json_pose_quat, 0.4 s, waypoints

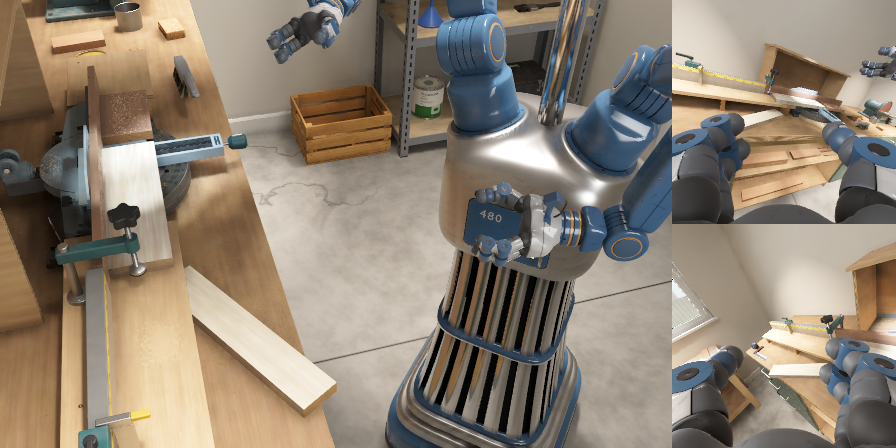R 277 -429 1243, 99 9 -7, 5 -90 -43, 76, tips 0 -50 116, 15 48 118, -15 48 118. L 414 10 1080, 36 -93 1, -87 -34 36, 71, tips 0 48 116, 15 -46 117, -15 -46 117. Camera 1312 221 1808, -67 -37 -64, -48 88 0
{"right": {"position": [0.277, -0.429, 1.243], "rotation": [0.182, -0.721, 0.129, -0.656], "gripper": 0.076, "thumb": [0.000, -0.050, 0.116], "index": [0.015, 0.048, 0.118], "middle": [-0.015, 0.048, 0.118]}, "left": {"position": [0.414, 0.010, 1.080], "rotation": [0.501, 0.645, -0.283, 0.502], "gripper": 0.071, "thumb": [0.000, 0.048, 0.116], "index": [0.015, -0.046, 0.117], "middle": [-0.015, -0.046, 0.117]}}

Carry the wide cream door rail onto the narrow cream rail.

{"right": {"position": [0.346, -0.443, 1.223], "rotation": [0.198, -0.687, 0.199, -0.671], "gripper": 0.070, "thumb": [0.000, -0.047, 0.116], "index": [0.015, 0.046, 0.118], "middle": [-0.015, 0.046, 0.118]}, "left": {"position": [0.418, -0.079, 1.046], "rotation": [0.538, 0.672, -0.173, 0.479], "gripper": 0.056, "thumb": [0.000, 0.039, 0.115], "index": [0.015, -0.038, 0.116], "middle": [-0.015, -0.038, 0.116]}}
